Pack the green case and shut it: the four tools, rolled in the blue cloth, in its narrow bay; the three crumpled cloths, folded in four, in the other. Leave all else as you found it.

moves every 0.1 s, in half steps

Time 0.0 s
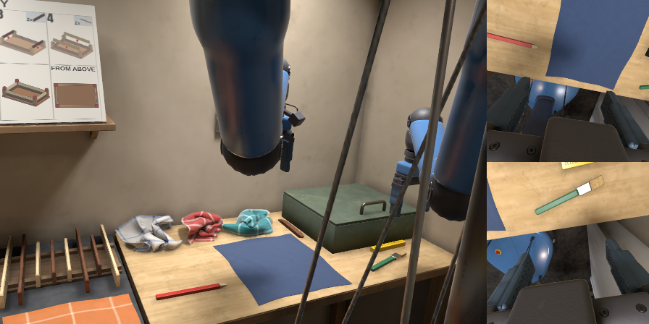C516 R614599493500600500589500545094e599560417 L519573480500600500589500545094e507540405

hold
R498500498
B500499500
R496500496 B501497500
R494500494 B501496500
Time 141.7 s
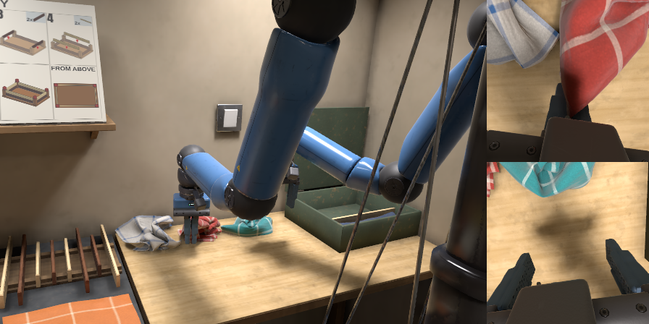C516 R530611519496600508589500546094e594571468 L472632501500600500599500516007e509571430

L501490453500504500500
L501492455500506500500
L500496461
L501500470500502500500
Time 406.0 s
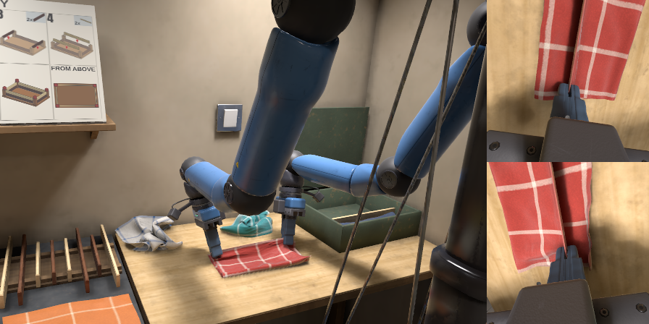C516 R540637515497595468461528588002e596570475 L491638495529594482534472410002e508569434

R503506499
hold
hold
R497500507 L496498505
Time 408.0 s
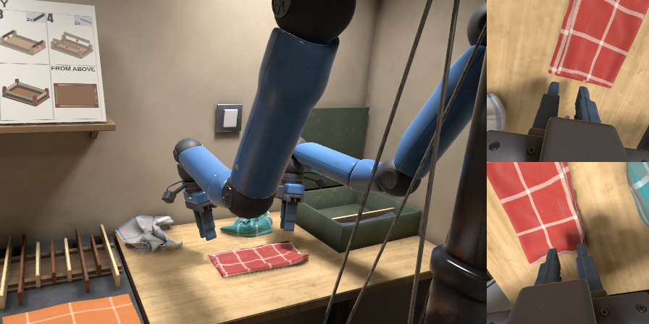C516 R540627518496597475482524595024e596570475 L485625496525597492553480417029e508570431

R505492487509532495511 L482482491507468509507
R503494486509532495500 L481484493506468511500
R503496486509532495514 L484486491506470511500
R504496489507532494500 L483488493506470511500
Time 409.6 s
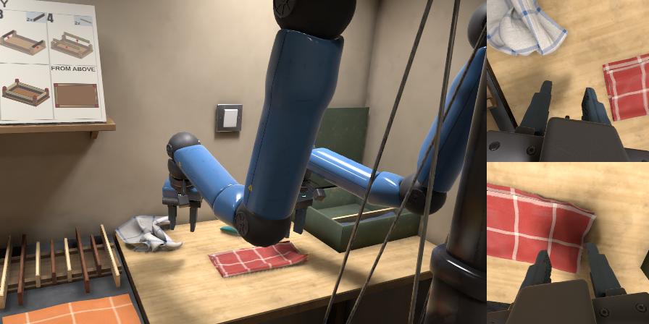C516 R542627510496600495575507566048e605575462 L468618493496597524600504500041e514576415

R500508494501534498503 L479496504507468503500
R500508496503534497500 L478498506507468503500
R500508496503532497500 L478498506507470503503
R500508496501526498500 L483498506506476502500
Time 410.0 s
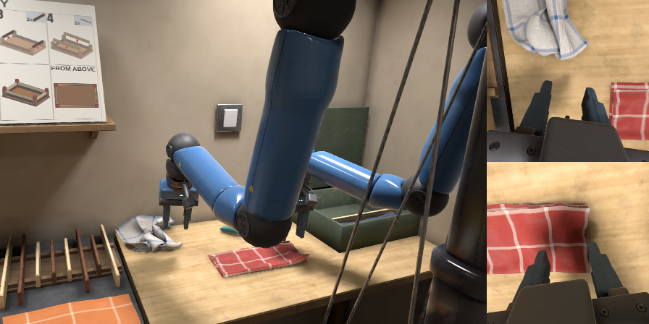C516 R542629509496600498589504545051e606575460 L463617495488596527597505523041e515576414

R499506497501518498500 L488498504504482501500
R501502498500510500500 L492498503501490503500
hold
R500500500 L500500500500500500500
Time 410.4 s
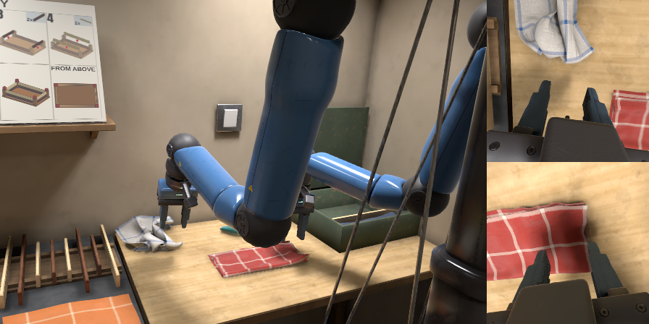C516 R542629508496600498592504539051e606576460 L461617495486595527595506530044e515576414

hold
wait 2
R505506504
R509514510501500498500
R510524513
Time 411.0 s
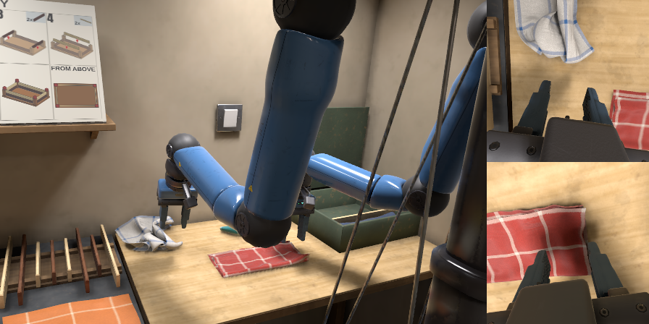C516 R542631509497600498592504539051e606576460 L461617495486595527595506530044e515576414

R509528514501498498497
R506530511501498498497
R504530506
R503526503
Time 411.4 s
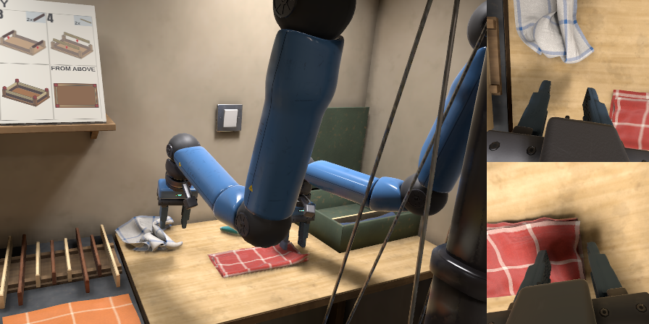C516 R544638512498600498592502540048e606575461 L461617495486595527595506530044e515576414

R502520501502500501500
R501514498
R499508497500500500496
R496502499
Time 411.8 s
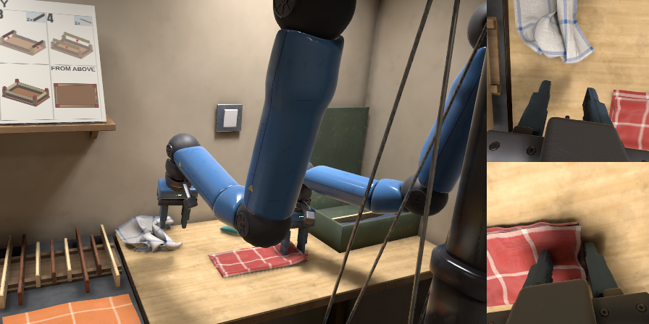C516 R544641512498600499592502540044e606575461 L461617495486595527595506530044e515576414

R496502499500500500494
R494502498499500502500
R495502496499500502494
R495502496499500502500
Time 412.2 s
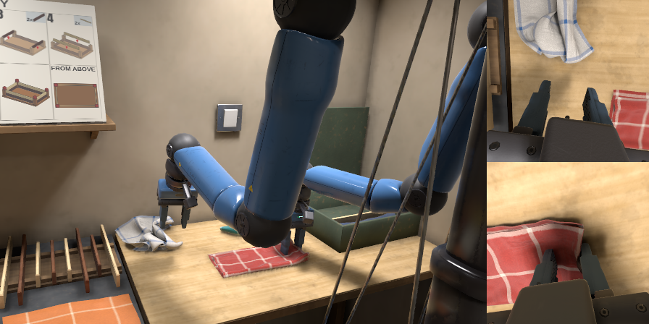C516 R543641511497600498592503540032e605575461 L461617495486595527595506530044e515576414

R495502496499500502494
R494502498
R494502498500500500495
R493502497499500502500
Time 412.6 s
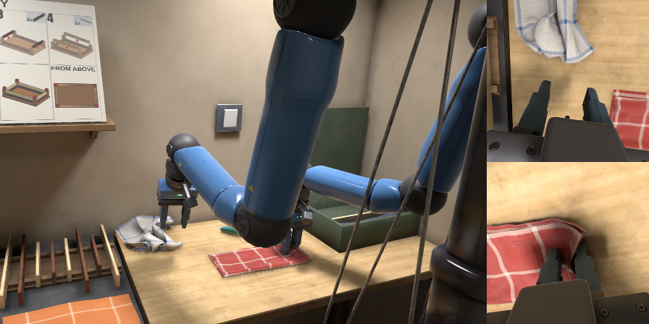C516 R542641511496600498591504540020e605575461 L461617495486595527595506530044e515576414

R494502498499500502495
R494502498
R495502496499500502492
R493500495
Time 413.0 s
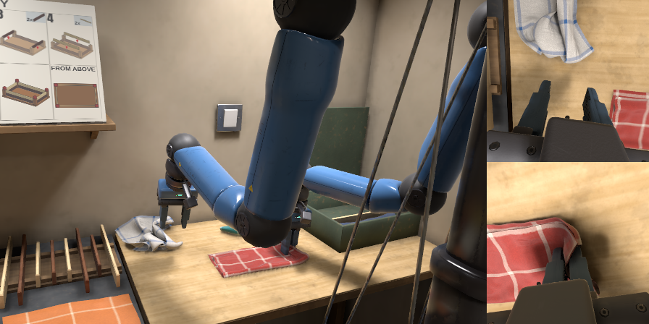C516 R540641510494600497591506540007e605575461 L461617495486595527595506530044e515576414

R493500497499500502500
R494502498
R496502499
hold
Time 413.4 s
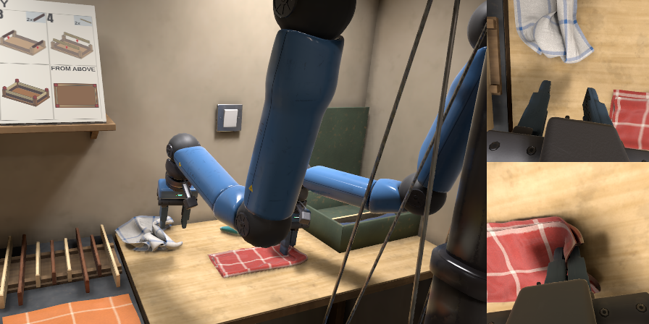C516 R539641510494600497591507540007e605575461 L461617495486595527595506530044e515576414

hold
hold
R498490499499500504500
R498476499496500509500
